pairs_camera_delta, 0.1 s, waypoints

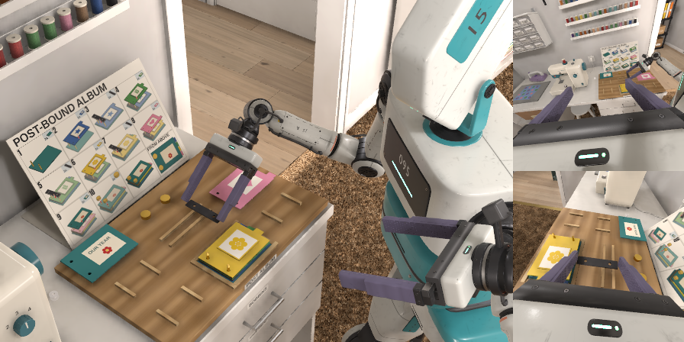R -123 83 1706, -49 87 -9, -79 -40 46, 99. L 169 118 1068, -78 -5 62, 56 -51 65, 128. Base. Camera 1279, -1 -75 -66

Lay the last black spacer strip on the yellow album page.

R: position x=+8 y=+18 z=-20 rotation rx=-0.3 ry=-0.1 rz=+0.1 grip=-9 | L: position x=+0 y=+0 z=+0 | base forward=+0 left=+0 turn_left=+0.0
